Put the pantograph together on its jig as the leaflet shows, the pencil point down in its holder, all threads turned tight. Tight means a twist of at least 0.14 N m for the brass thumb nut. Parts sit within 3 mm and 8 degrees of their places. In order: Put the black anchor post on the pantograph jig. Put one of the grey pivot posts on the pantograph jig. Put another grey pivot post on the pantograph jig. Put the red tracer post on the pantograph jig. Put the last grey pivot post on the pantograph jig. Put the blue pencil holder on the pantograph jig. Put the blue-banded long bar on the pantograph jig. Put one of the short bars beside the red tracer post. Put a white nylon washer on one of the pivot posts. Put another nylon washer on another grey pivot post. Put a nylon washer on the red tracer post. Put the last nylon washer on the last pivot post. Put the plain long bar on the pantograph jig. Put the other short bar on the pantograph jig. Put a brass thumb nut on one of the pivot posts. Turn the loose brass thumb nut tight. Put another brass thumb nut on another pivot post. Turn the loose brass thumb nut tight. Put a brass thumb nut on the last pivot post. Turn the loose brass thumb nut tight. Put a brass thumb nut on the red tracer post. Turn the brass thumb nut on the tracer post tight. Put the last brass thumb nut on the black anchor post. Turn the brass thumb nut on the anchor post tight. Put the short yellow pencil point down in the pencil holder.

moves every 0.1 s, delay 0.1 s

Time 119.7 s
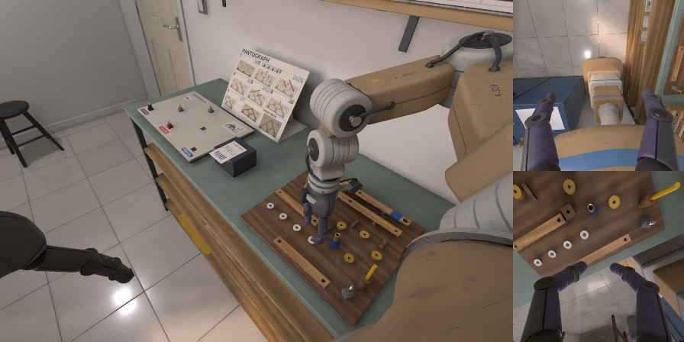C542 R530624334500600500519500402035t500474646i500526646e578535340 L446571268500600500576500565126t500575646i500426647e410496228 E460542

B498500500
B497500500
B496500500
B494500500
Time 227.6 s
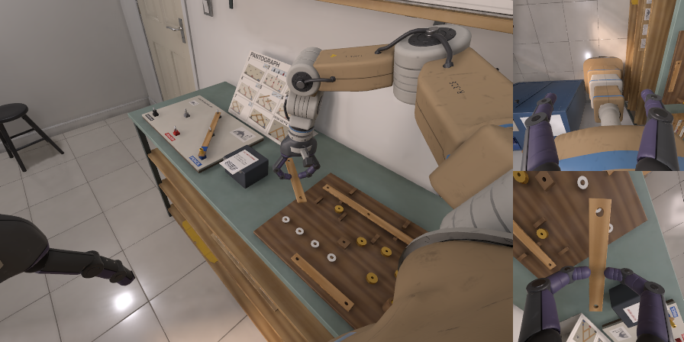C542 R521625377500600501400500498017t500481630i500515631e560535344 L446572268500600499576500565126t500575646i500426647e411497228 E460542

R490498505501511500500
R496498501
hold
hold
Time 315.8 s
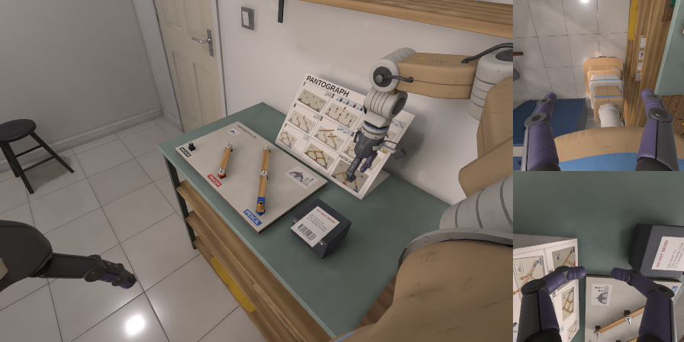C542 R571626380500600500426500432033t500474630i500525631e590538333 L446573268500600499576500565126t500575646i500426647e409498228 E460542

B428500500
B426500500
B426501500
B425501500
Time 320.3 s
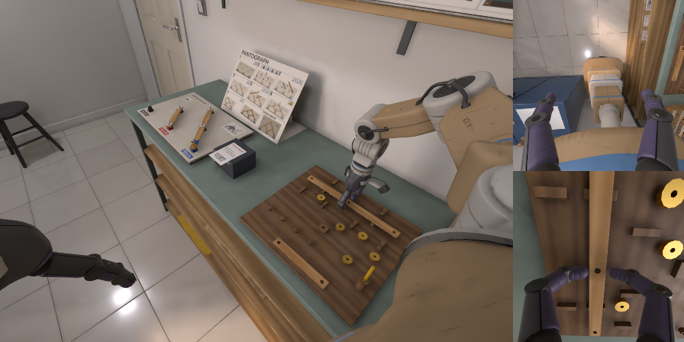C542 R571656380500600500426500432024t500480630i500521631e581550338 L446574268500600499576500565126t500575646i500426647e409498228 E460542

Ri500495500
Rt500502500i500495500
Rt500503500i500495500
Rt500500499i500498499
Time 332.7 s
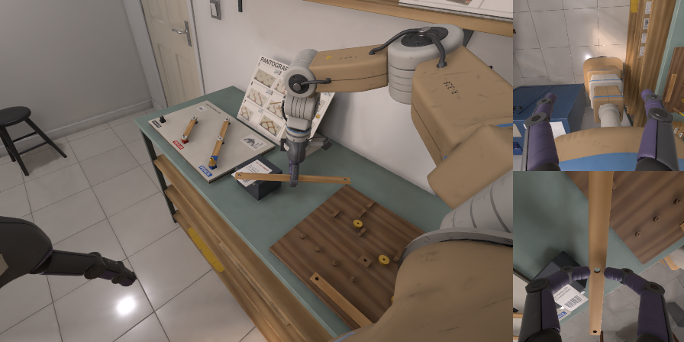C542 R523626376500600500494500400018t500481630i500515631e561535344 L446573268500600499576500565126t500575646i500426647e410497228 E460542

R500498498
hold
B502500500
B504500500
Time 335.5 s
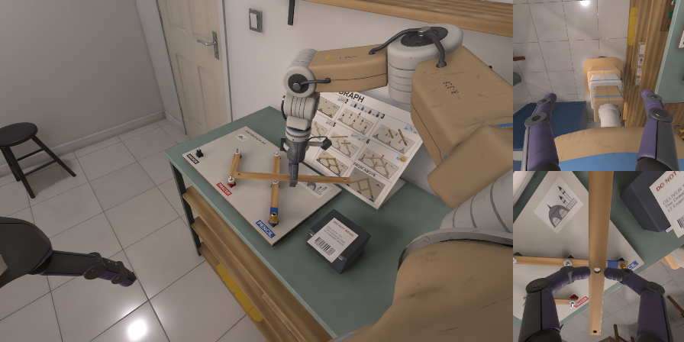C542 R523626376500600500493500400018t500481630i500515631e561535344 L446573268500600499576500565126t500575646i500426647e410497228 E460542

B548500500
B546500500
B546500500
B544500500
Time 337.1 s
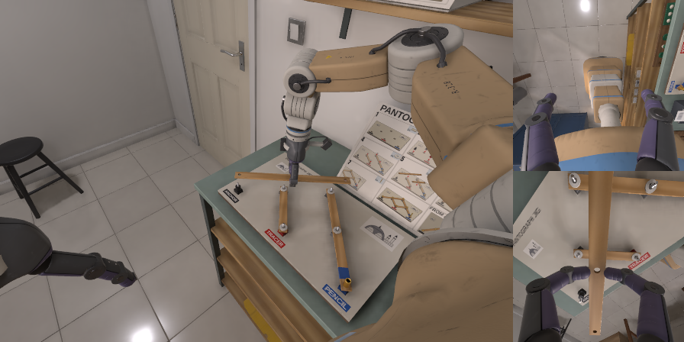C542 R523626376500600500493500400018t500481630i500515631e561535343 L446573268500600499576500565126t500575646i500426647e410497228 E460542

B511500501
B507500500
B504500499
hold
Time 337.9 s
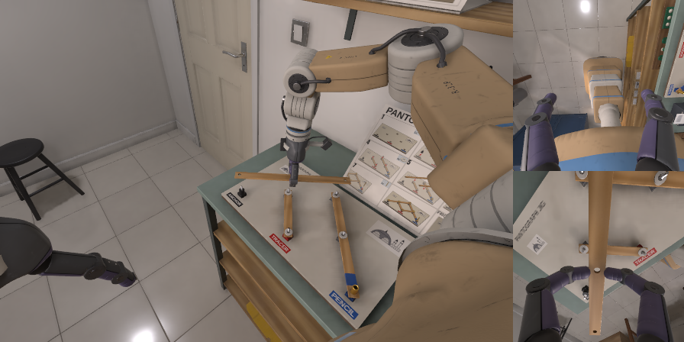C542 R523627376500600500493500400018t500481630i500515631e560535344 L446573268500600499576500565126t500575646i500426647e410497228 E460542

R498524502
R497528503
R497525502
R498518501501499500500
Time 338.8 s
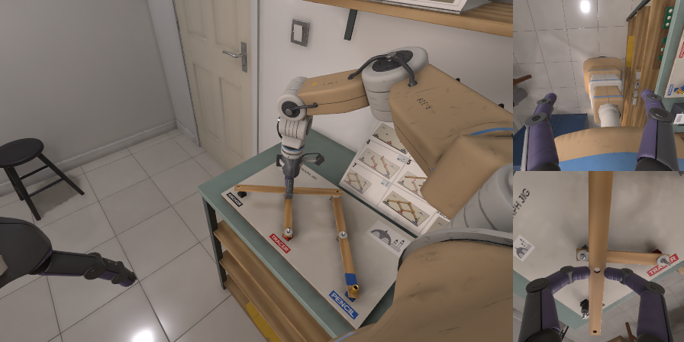C542 R521641378500600500494500400018t500481630i500515631e555543345 L446573268500600499576500565126t500575646i500426647e410497228 E460542

R502499506
R504500513
R505502514
R504504511
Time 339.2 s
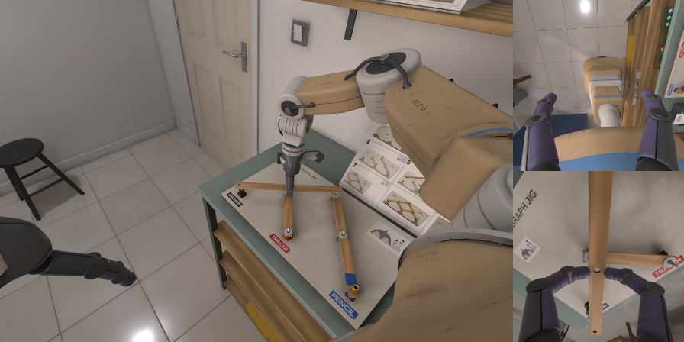C542 R523642383500600500494500400018t500481630i500515631e552544345 L446573268500600499576500565126t500575646i500426647e410497228 E460542

R502506505
R501508501
R500509499
R501509498
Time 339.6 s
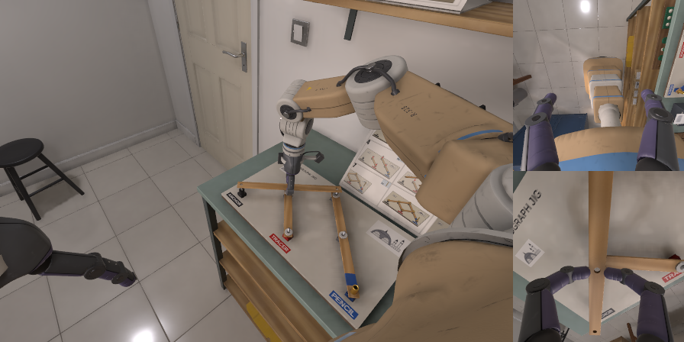C542 R523646385500600500494500400018t500481630i500515631e549547344 L446573268500600499576500565126t500575646i500426647e410497228 E460542

R500504498
hold
hold
hold
R501498497
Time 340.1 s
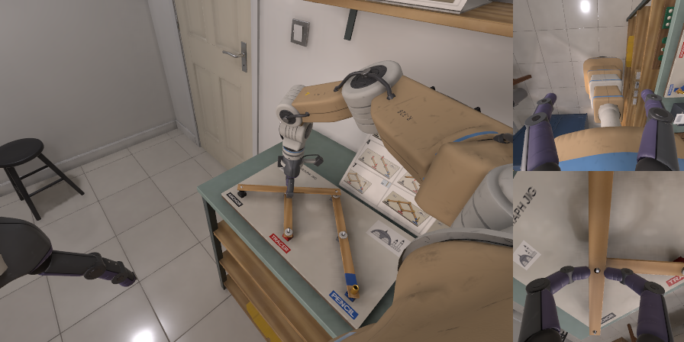C542 R523647385500600500494500400018t500481630i500515631e549548344 L446573268500600499576500565126t500575646i500426647e410497228 E460542

R501499497
R500501498
R500503498
hold
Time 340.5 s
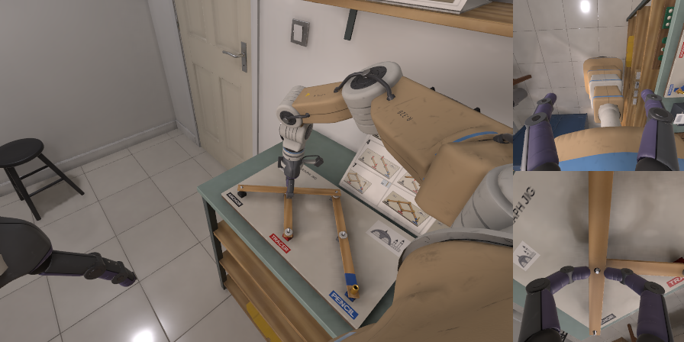C542 R523648385500600500494500400018t500481630i500515631e548549344 L446573268500600499576500565126t500575646i500426647e410497228 E460542

hold
hold
hold
R500496498
R500495498
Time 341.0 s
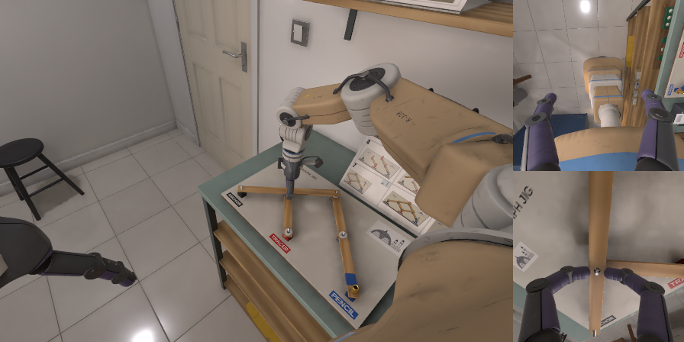C542 R523648385500600500494500400018t500481630i500515631e548549344 L446573268500600499576500565126t500575646i500426647e410497228 E460542

hold
hold
R500500498500501500500
R500502498
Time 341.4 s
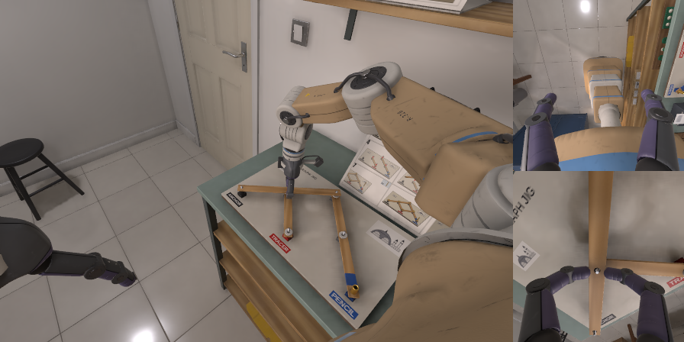C542 R523648385500600500494500400018t500481630i500515631e548549344 L446573268500600499576500565126t500575646i500426647e410497228 E460542

R500502498
hold
hold
hold
Rt500502499i500496498
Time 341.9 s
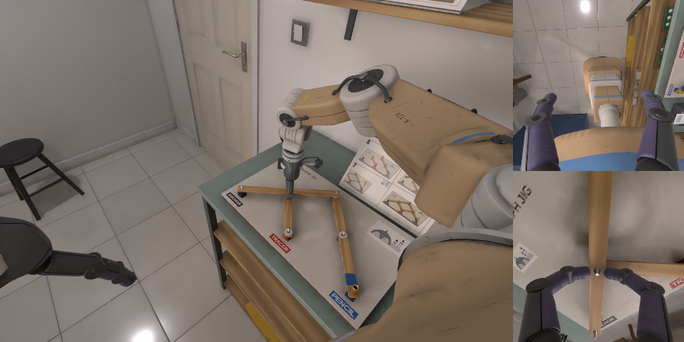C542 R523649385500600500493500400018t500481630i500515631e548550344 L446573268500600499576500565126t500575646i500426647e410497228 E460542

Rt500501500i500499500
Rt500498500i500502500
Rt500495500i500505500
Rt500492500i500510500
Rt500495500
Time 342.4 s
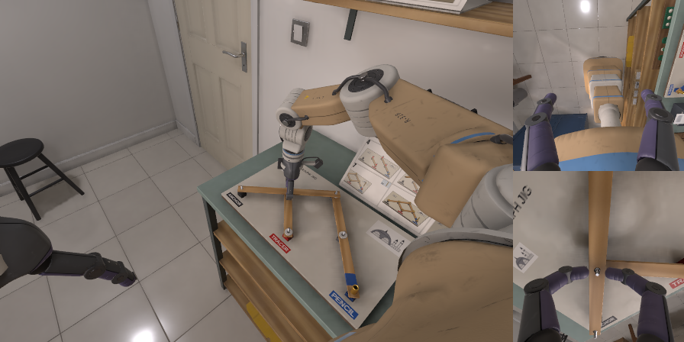C542 R523649385500600500493500400027t500476630i500520631e548550344 L446573268500600499576500565126t500575646i500426647e410497228 E460542

Rt500498500
hold
Rt500501500
hold
R501492497
R501482497
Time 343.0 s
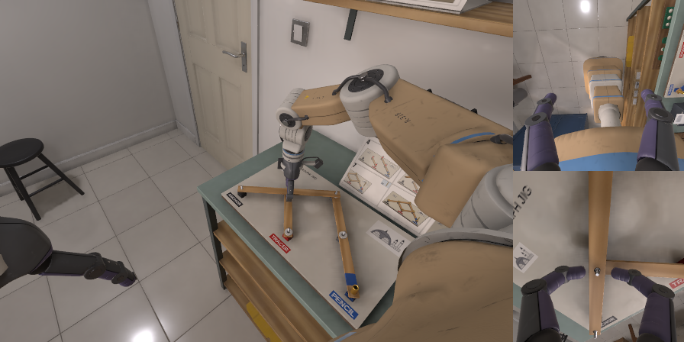C542 R523649385500600500493500400034t500474630i500525631e549549344 L446573268500600499576500565126t500575646i500426647e410497228 E460542

R500467497
R500452496500501500500
R498450483499507500500
R496459462499517500500e528477497
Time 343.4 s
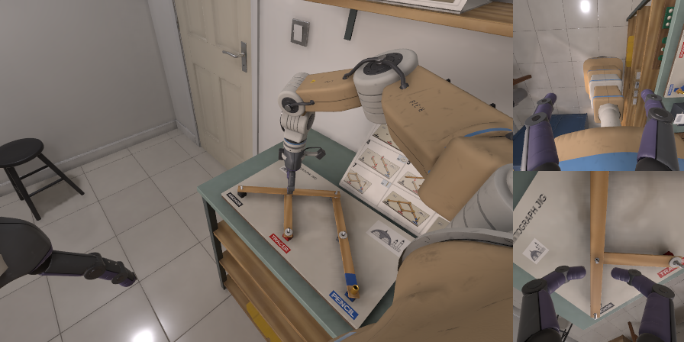C542 R523634384500600501492501400034t500475630i500525631e556539344 L446573268500600499576500565126t500575646i500426647e410497228 E460542

R494474445499526500500e531487496
R493488436499530500500e521492495
R491496433499532500500e512496497
R492500433498532500500e506502499
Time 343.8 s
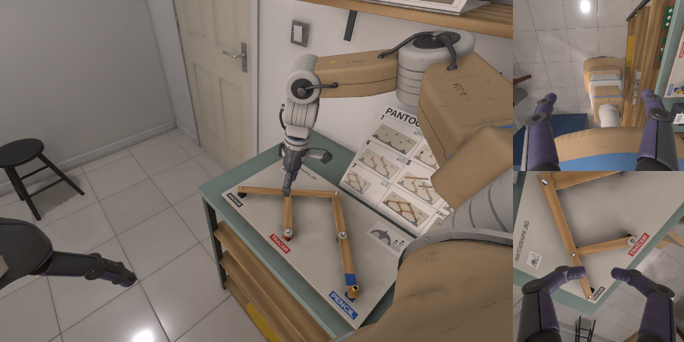C542 R520625362499600502456501410034t500475630i500525631e567534343 L446573268500600499576500565126t500575646i500426647e410497228 E460542

R493498443498527500500e498502500
R495499457498520500500e495500501
R497500472498513500500e495500501
R498499486e497497501
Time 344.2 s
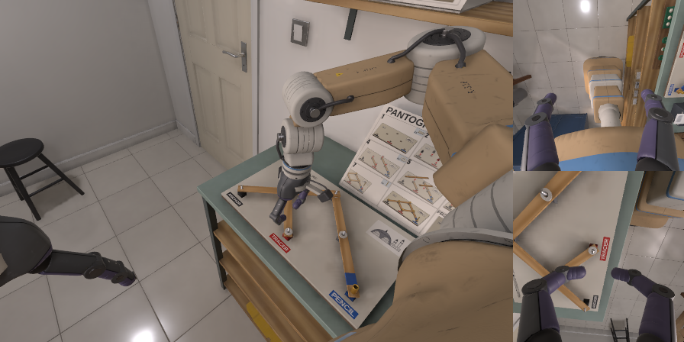C542 R518625342500600501428501430034t500475630i500525631e566535343 L446573268500600499576500565126t500575646i500426647e410497229 E460542

Re497501500
R500498498
hold
R500498498500500500500
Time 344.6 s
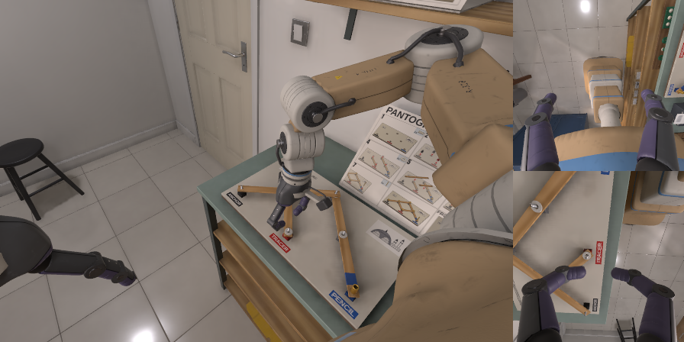C542 R518625340500600500426500432034t500475630i500525631e566534343 L446573268500600499576500565126t500575646i500426647e410497228 E460542

B499500500
B495500500
B489500500
B482500500
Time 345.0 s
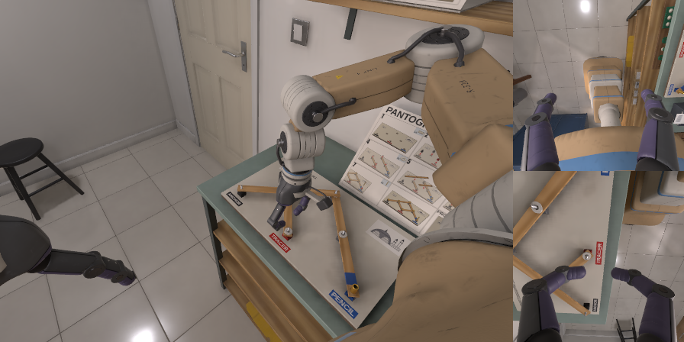C542 R518625339500600500426500432034t500475630i500525631e567534342 L446573268500600499576500565126t500575646i500426647e411497227 E460542

B477500500
B470500500
B464500500
B459500500
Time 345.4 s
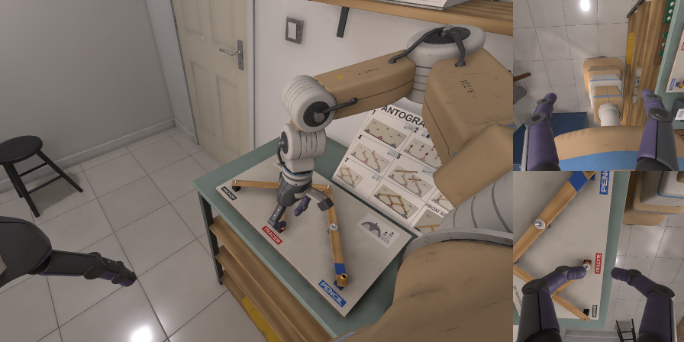C542 R518625339500600500426500432034t500475630i500525631e568534341 L446573268500600499576500565126t500575646i500426647e412497226 E460542

B454500500
B449500500
B445500500
B440500500
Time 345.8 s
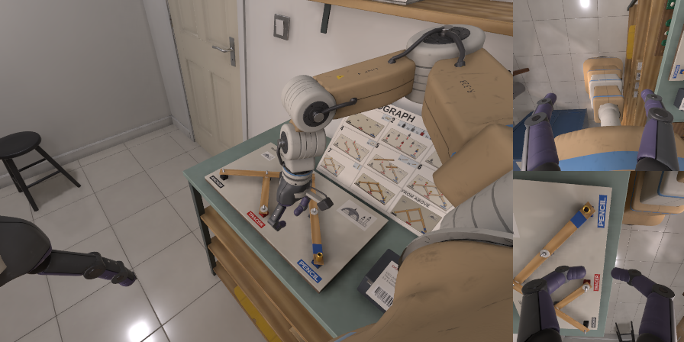C542 R518625339500600500426500432034t500475630i500525631e569534340 L446573268500600499576500565126t500575646i500426647e413497225 E460542

B436500500
B432500500
B430499500
B429499500
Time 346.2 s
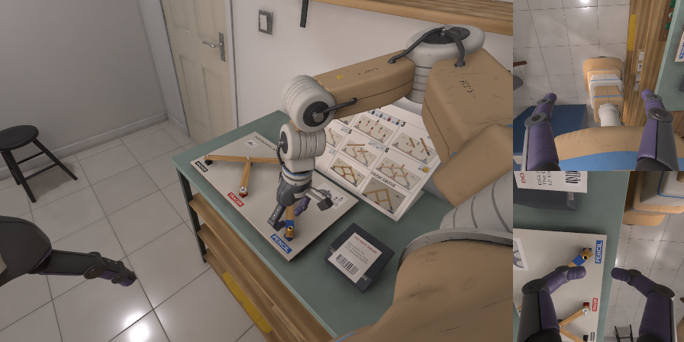C542 R518625340500600500426500432034t500475630i500525631e569534340 L446573268500600499576500565126t500575646i500426647e413497226 E460542

B426500500
B425500500
B425500500
B422500500
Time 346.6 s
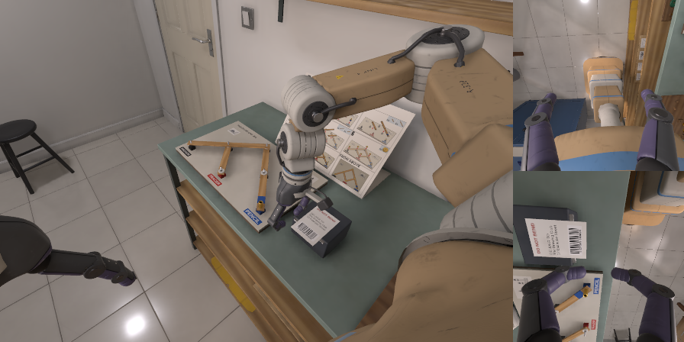C542 R518625340500600500426500432034t500475630i500525631e569534340 L446573268500600499576500565126t500575646i500426647e413497225 E460542

B423500500
B424500500
B423500500
B426500500
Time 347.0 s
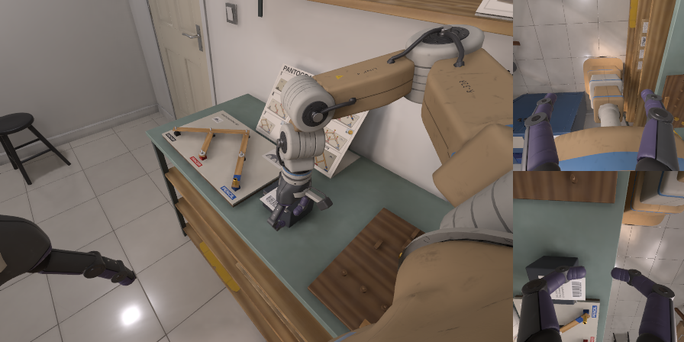C542 R518625340500600500426500432034t500475630i500525631e569534340 L446573268500600499576500565126t500575646i500426647e413497225 E460542

B430500500
B432500500
B435500500
B438499500
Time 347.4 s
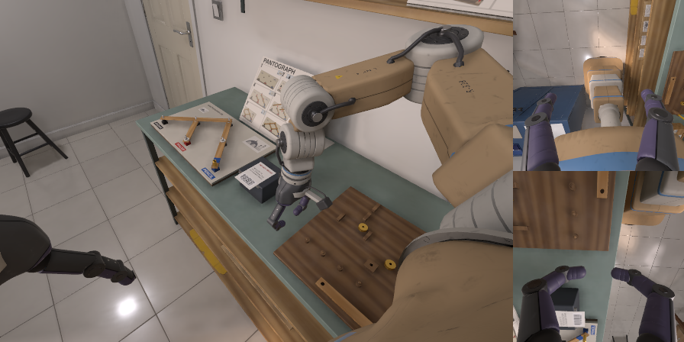C542 R518625340500600500426500432034t500475630i500525631e568534341 L446573268500600499576500565126t500575646i500426647e412497226 E460542

B443499500
B447500500
B450500500
B456500500
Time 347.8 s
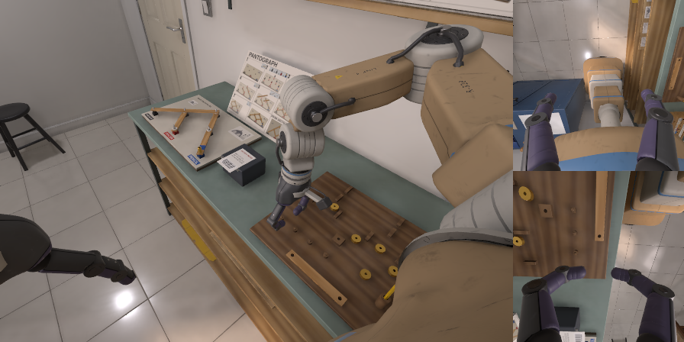C542 R518625340500600500426500432034t500475630i500525631e567534342 L446573268500600499576500565126t500575646i500426647e411497227 E460542

B461500500
B467500500
B473500500
B478500500
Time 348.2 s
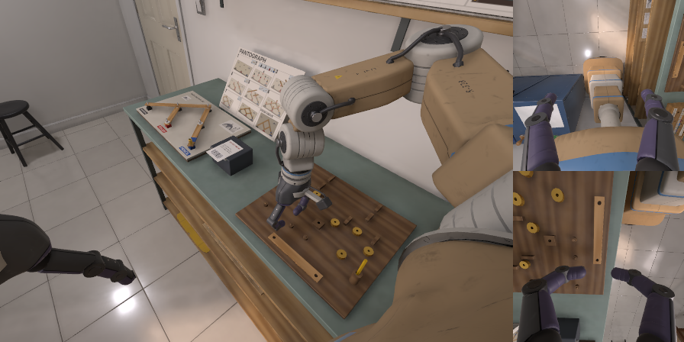C542 R517625340500600500426500432034t500475630i500525631e566535343 L446573269500600499576500565126t500575646i500426647e411497228 E460542

B485500500
B491500500
hold
hold
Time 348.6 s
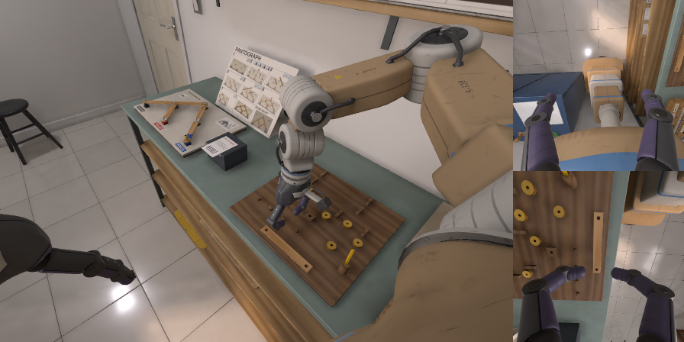C542 R517625340500600500426500432034t500475630i500525631e566535344 L446573269500600499576500565126t500575646i500426647e410497229 E460542

hold
hold
hold
R500511498
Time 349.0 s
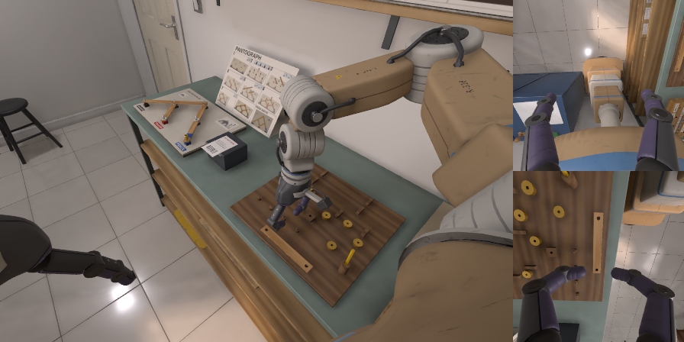C542 R518625340500600500426500432034t500475630i500525631e566534343 L446573268500600499576500565126t500575646i500426647e410497228 E460542

R500526499
R500543500
R500551500
R500547499
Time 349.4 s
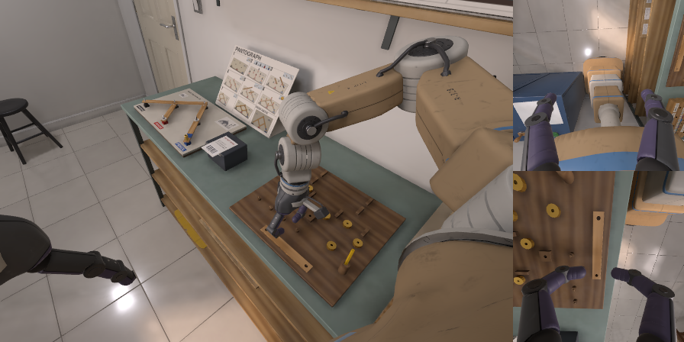C542 R518639340500600499426500432034t500475630i500525631e563543344 L446573268500600499576500565126t500575646i500426647e410497228 E460542

R501533499
R500517499
hold
hold
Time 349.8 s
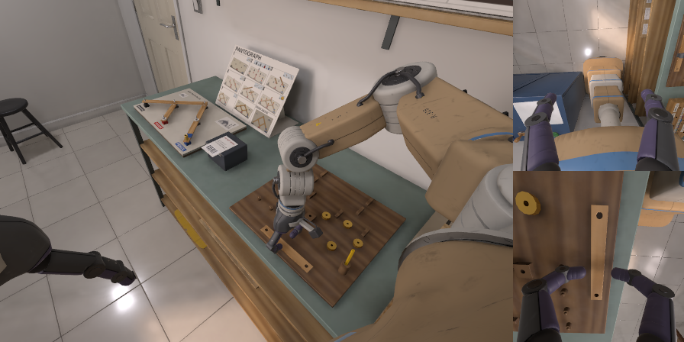C542 R518651340500600500426500432034t500475630i500525631e561549344 L446573268500600499576500565126t500575646i500426647e410497228 E460542

hold
R500505499
R500513499e494506500
R500515499e492507500
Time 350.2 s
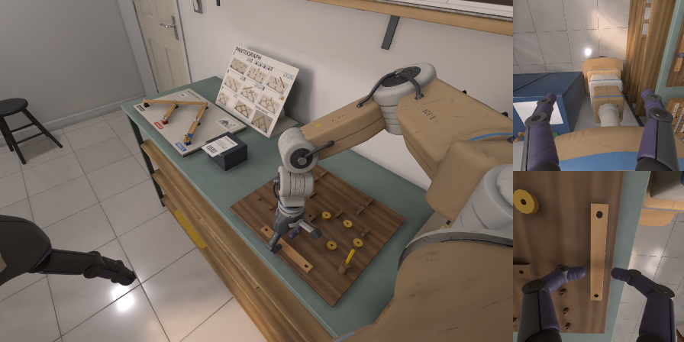C542 R518653340500600500426500432034t500475630i500525631e560550344 L446573268500600499576500565126t500575646i500426647e410497228 E460542

R499511499
R500506498
hold
hold
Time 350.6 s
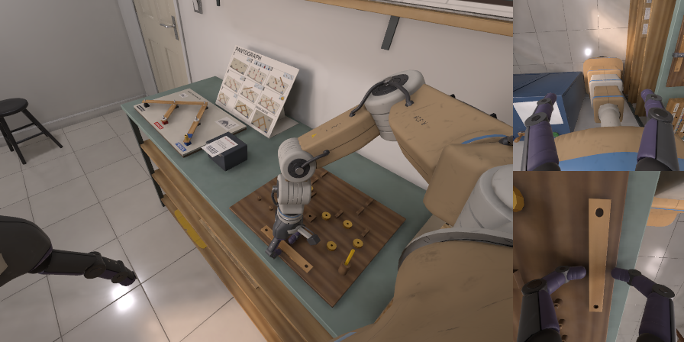C542 R518658340500600500426500432034t500475630i500525631e559552344 L446573268500600499576500565126t500575646i500426647e410497228 E460542

Rt500505500i500495500
hold
Ri500495500
Rt500502500i500495500
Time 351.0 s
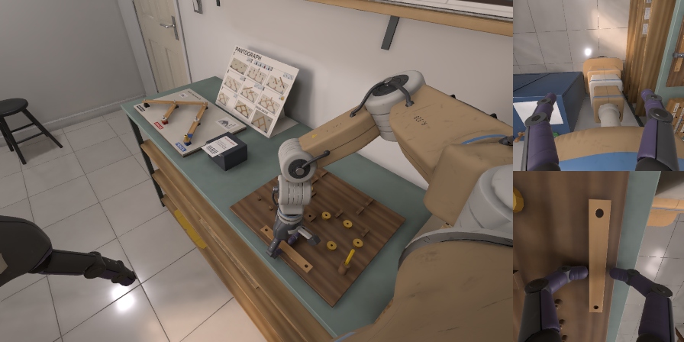C542 R518658340500600500426500432026t500479630i500521631e559552344 L446573268500600499576500565126t500575646i500426647e410497228 E460542

Rt500502500i500495500
Rt500502500i500495500
Rt500503500i500495500
Rt500499500i500495500
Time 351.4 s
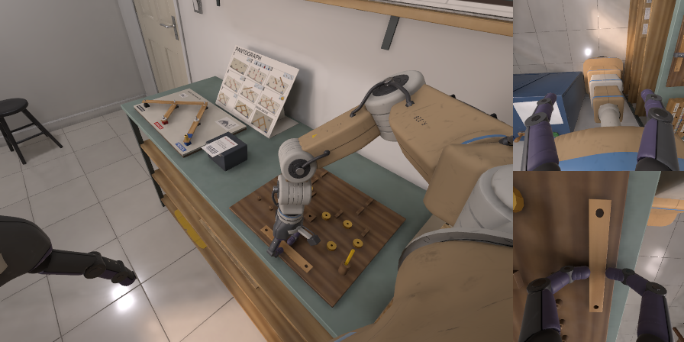C542 R518658340500600500426500432018t500481631i500516631e559552344 L446573268500600499576500565126t500575646i500426647e410497228 E460542

Rt500500499i500497499
Rt500503498i500495497
R500499499t500504498
Rt500506498i500494497
Ri500493497
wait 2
R500489499
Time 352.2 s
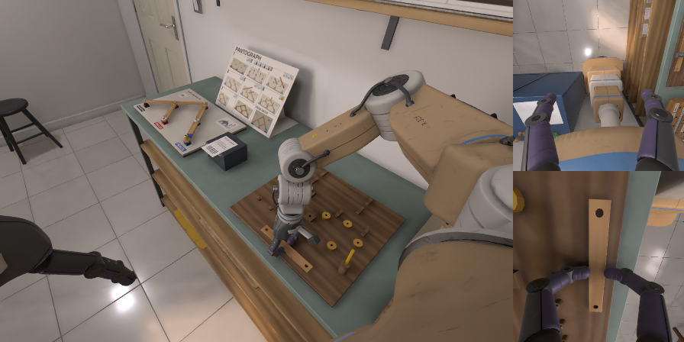C542 R518658340500600500426500432017t500481630i500515631e559552344 L446573268500600499576500565126t500575646i500426647e410497228 E460542

R500478499
R500461498
R500448498
R499438500500498500500
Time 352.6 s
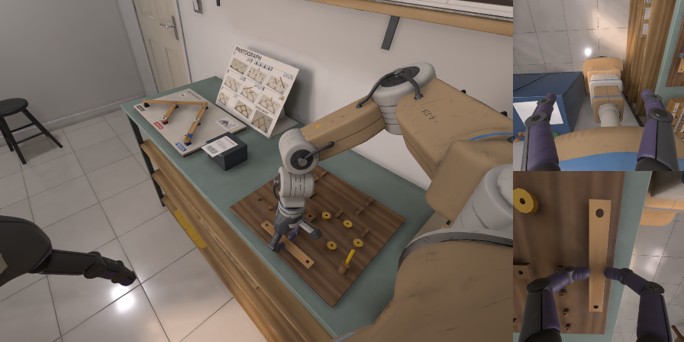C542 R518646340499600500426499432017t500481631i500515631e563544344 L446573268500600499576500565126t500575646i500426647e410497228 E460542

R498439505500495499500e508467499
R493457526500481499500e497474500
R488477547500466499500e485485502
R485492558500459499500e472492503
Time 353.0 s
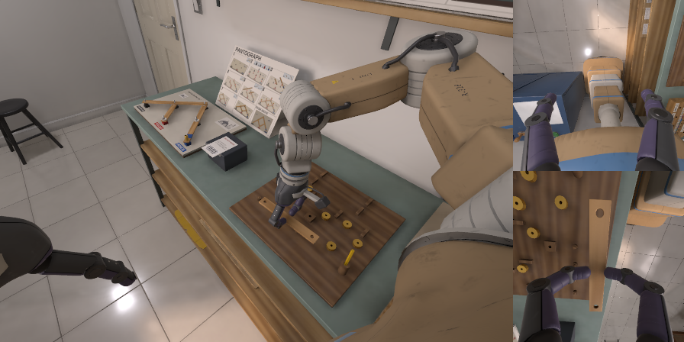C542 R516627348499600500440500420017t500481631i500515631e563535344 L446573268500600499576500565126t500575646i500426647e410498229 E460542

R485496557500460499500
R488497545501468500500
R492497529502478501500
R497498514502488500500
